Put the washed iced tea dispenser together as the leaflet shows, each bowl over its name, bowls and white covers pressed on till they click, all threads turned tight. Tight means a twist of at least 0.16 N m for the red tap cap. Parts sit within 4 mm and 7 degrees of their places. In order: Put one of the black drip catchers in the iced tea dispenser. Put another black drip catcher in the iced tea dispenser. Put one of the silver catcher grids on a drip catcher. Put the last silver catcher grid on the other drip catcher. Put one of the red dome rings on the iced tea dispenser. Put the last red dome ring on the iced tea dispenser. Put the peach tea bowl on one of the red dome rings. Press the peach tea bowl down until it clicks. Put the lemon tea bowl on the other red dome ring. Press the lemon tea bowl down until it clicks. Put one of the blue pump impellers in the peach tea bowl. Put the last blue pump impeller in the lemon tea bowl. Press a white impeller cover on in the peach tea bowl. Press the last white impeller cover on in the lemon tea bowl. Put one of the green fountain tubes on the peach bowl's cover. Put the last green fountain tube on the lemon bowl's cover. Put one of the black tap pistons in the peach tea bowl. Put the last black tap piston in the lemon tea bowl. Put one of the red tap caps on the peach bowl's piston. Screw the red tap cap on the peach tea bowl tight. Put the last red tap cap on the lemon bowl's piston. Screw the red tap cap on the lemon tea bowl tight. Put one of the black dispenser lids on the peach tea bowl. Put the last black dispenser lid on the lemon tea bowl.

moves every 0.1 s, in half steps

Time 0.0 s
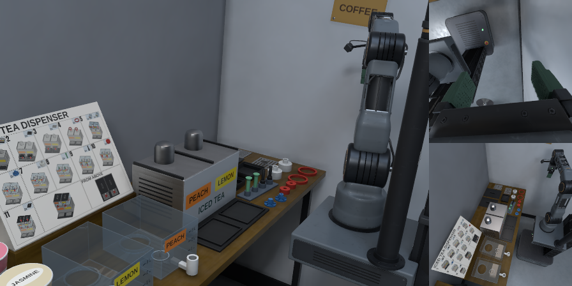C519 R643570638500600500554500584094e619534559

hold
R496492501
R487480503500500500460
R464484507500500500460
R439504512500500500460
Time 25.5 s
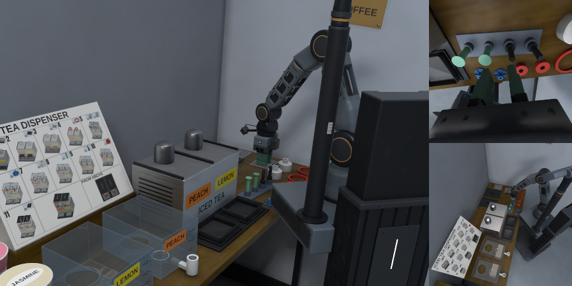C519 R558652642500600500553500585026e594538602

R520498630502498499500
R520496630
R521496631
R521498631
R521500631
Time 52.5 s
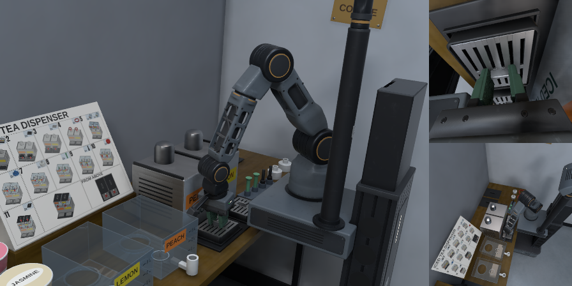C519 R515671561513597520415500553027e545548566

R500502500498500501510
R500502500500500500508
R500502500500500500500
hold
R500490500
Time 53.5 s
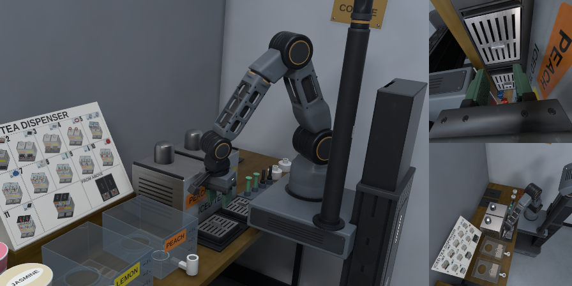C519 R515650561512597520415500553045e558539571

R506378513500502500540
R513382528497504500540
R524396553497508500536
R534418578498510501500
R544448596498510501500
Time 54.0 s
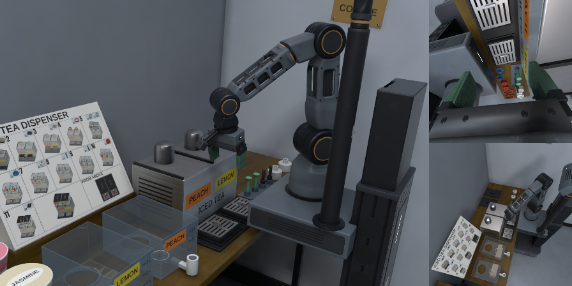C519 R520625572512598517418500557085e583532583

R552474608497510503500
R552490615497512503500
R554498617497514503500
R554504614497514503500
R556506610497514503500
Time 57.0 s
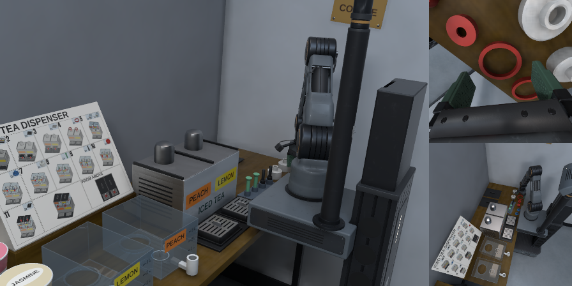C519 R598670672500600500453500589094e593547630

R500522497
R500542497
R500546500
R500536500501502502500
R500520500
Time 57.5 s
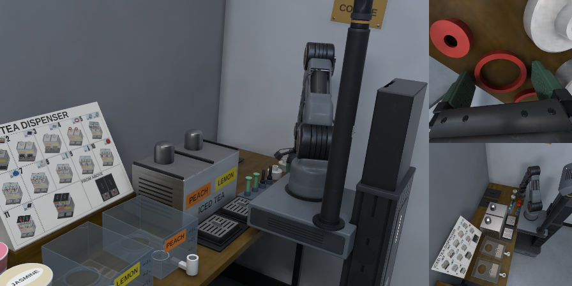C519 R598678672500600500454500589094e594552636

R500506500500500500500
hold
R500498500500500500460
R500500500500500500460
R500500500500500500460
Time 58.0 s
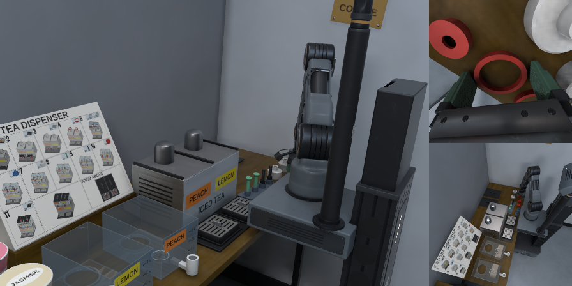C519 R598679672500600500454500589085e594552637

R500500500500500500460
R500500500500500500460
R500500500500500500490
R500500500500500500490
R500500500500500500490
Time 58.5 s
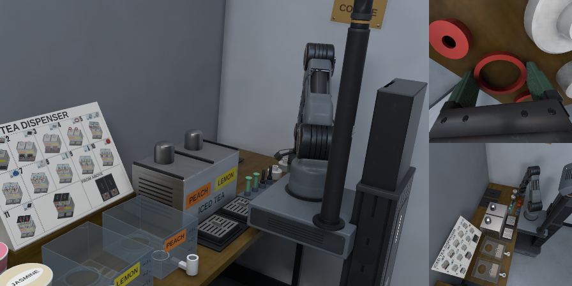C519 R598679672500600500454500589078e594552637

hold
hold
hold
hold
R500482500
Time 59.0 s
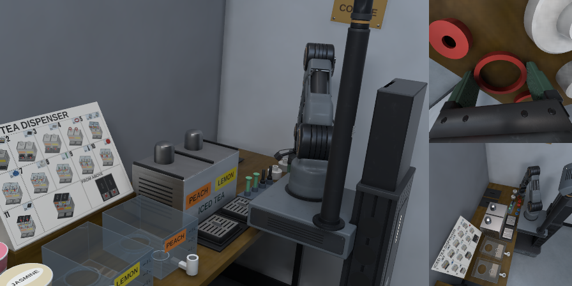C519 R598679672500600500454500589078e594552637

R499458498
R493428495
R484406490
R470392480
R456394472
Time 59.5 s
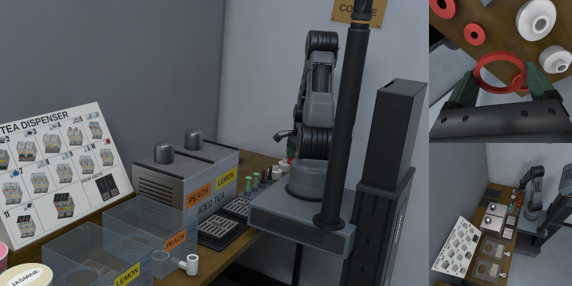C519 R594657669500600501454500589078e591541621

R438404461
R425418451
R414434444
R406446441
R403454438
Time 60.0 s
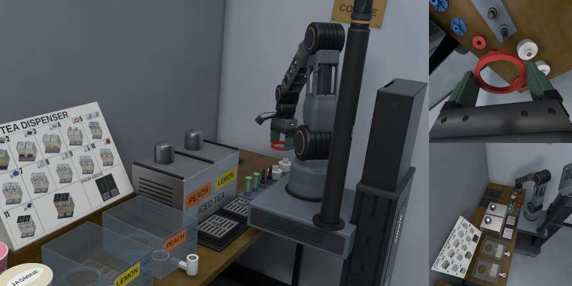C519 R573638655501600501454500589078e586532595

R402456436
R402456436
R402458436
R402458436
R400456437
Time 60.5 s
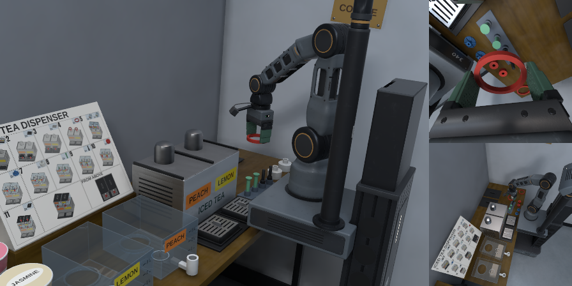C519 R548626638501600501454500589078e590532582

R399456436
R399456436
R400458437
R400458437
R399456436
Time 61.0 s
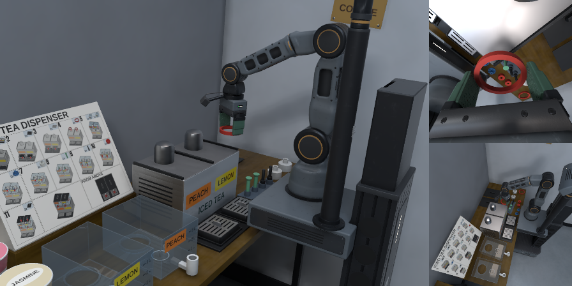C519 R522615622500600501454500589078e590532583

R399456436
R399458436
R399458436
R399456436
R399458436
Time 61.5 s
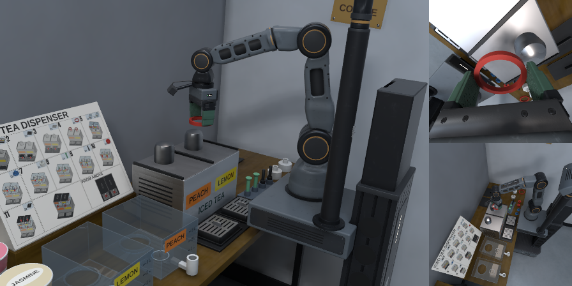C519 R496603605500600501454500589078e578533587

R399462436
R399468436
R403484438
R413506443
R431536456
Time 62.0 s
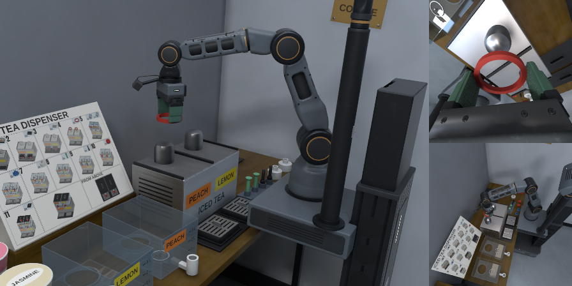C519 R472599589500600500454500589078e557538586

R452558470
R473560483
R489548493
R497526497
R500510500
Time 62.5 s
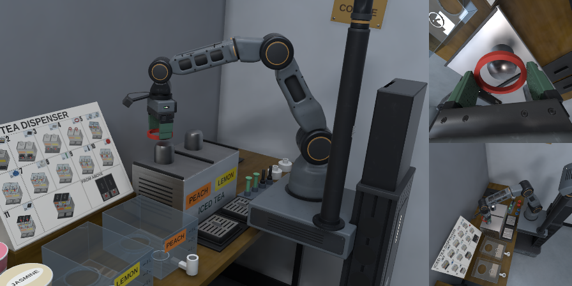C519 R467610586500600500454500589078e550542585

hold
hold
hold
hold
R512510505
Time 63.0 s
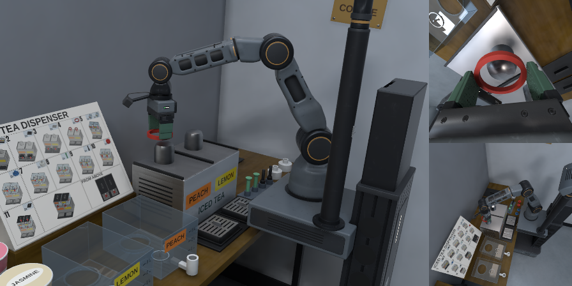C519 R467610586500600500454500589078e550542585

R522522510
R519526510498500501500
R509524505
R504526502
R501530502
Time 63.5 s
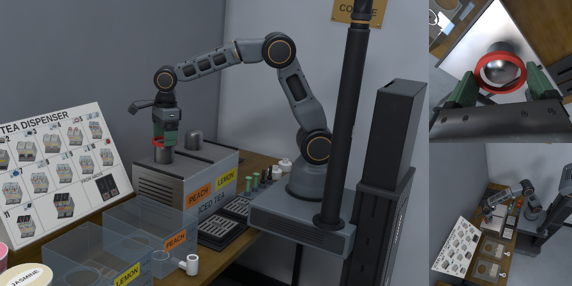C519 R471617588499600499454500589078e551541585

R500538500
R500546500
R500550500
R500548500
R500538500
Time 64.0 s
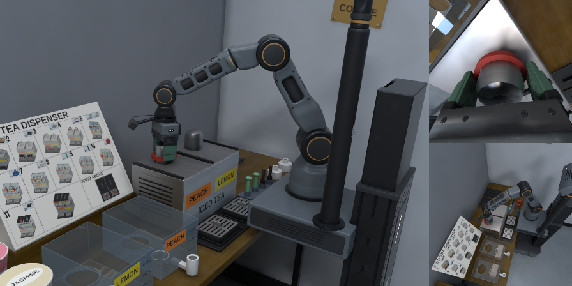C519 R471629588500600499454500589078e548543586

R500526500
R500512500
hold
hold
R500502500500500500512
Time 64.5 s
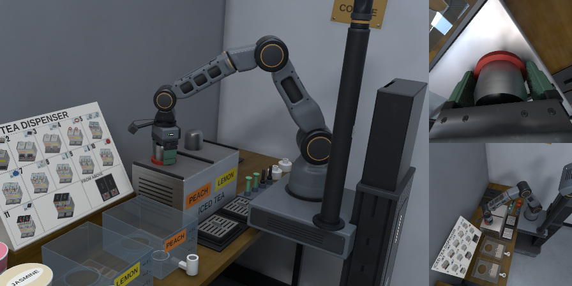C519 R471631588499600500454500589078e546544586

hold
hold
hold
hold
hold
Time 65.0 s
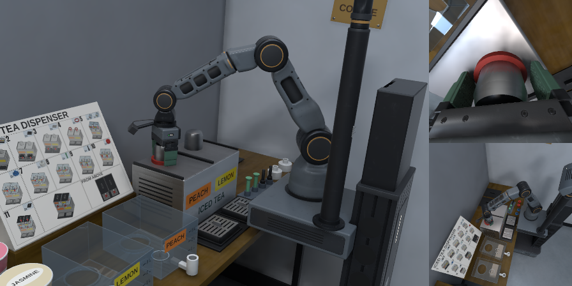C519 R471632588499600500454500589090e546544586

R500488500
R500470500
R501440502500500500503
R503408503
R515394511
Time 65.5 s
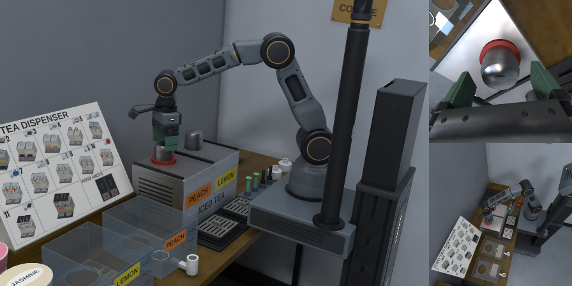C519 R471617588499600500454500589090e551541586

R529396522500502500500
R549418537
R568448550499504498500
R584482563
R593510571502504499500
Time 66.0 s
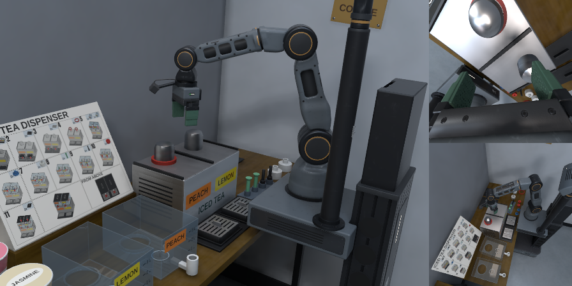C519 R488602601499600499456501590093e567535587

R599528574502504499500
R601538574502504499500
R601540574502506499500
R600542575502506499500
R599542574
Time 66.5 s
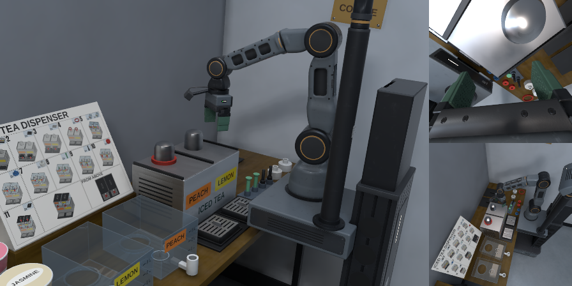C519 R514612620499600500460500592093e584532586

R599542574502504499500
R600540573502506499500
R601540574502506499500
R600540575502506499500
R600540575502506499500
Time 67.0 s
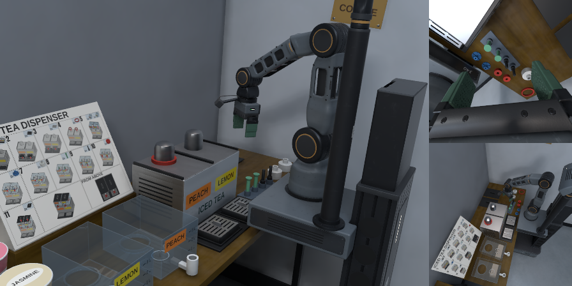C519 R540623639499600500465500594093e589532584

R599542574500506497500
R600542573500506497500
R600542575502506499500
R601542574502506499500
R601542574502506499500
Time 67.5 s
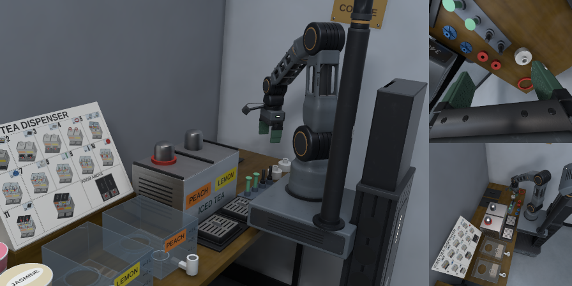C519 R565633658499600499470501595093e586532593

R600540575502506499500
R600540575
R600542575502504499500
R600544575502506499500
R599544574
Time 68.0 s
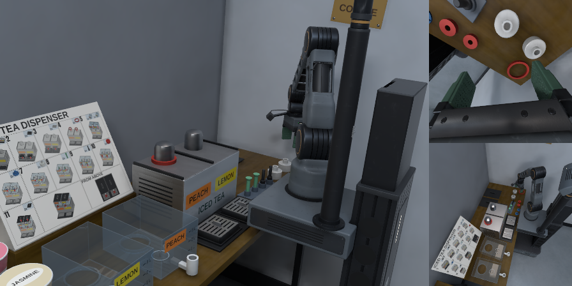C519 R591644678498600499475500597093e589537613

R596552571500504497500
R592566566500504497500
R577580558502504499500
R559590545
R537584529502502499500
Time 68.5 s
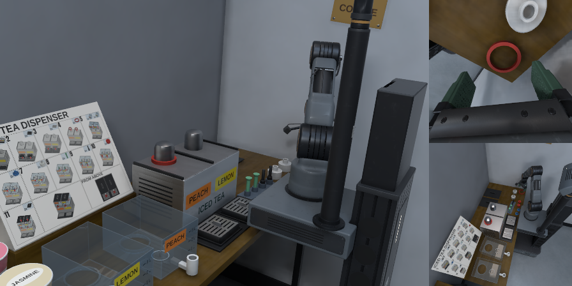C519 R611662693499600499477501597093e598550634

R519568513
R507542505
R501520502
hold
hold
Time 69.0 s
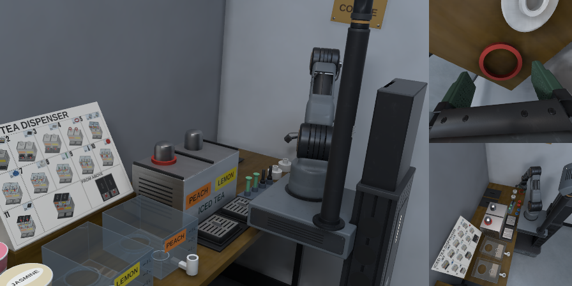C519 R612670694499600500478500597093e601556640

hold
R500522500502502499500
R503542500
R502546499
R501534502
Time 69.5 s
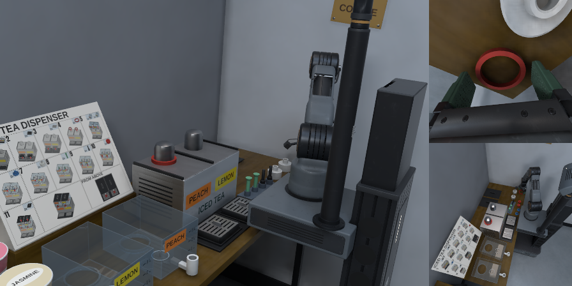C519 R613677694500600500479500598093e601560643

R500518500
hold
hold
R500500500502500499460
R500500500500500500460
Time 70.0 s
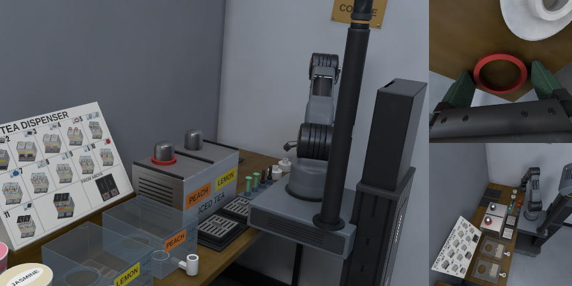C519 R613679694500600501479499598093e602562644

R499500498500500500460
hold
R500500500500500500460
R501498502500500500460
R500498500500500500490
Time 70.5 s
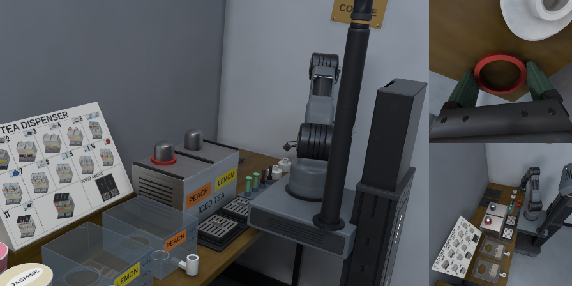C519 R613679694500600501479499598078e602561644

R500500500500500500490
R500500500500500500490
R500500500
hold
hold
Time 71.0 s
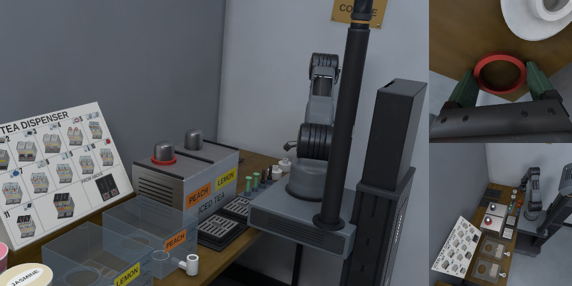C519 R613679694500600501479499598078e602561644

hold
hold
hold
R500482500
R497460500
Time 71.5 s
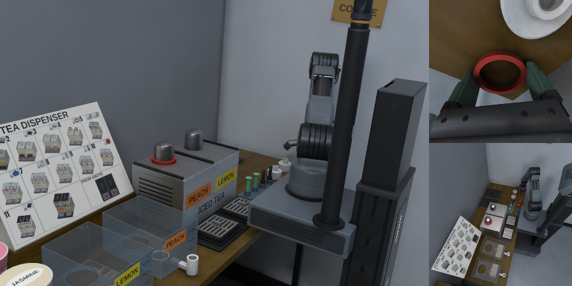C519 R613678694500600501479499598078e601561644

R492428496
R485404492
R469394482
R453396472
R435408463
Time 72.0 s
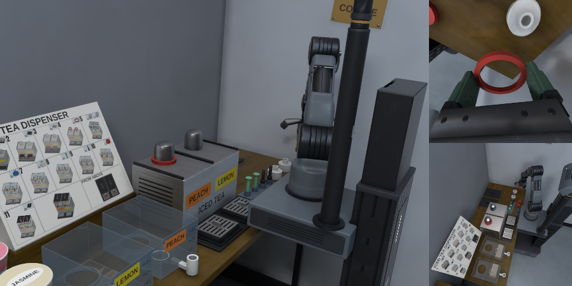C519 R605651689500600501479499598078e596546629

R420422455
R408438447
R403450443
R399460441
R397462440
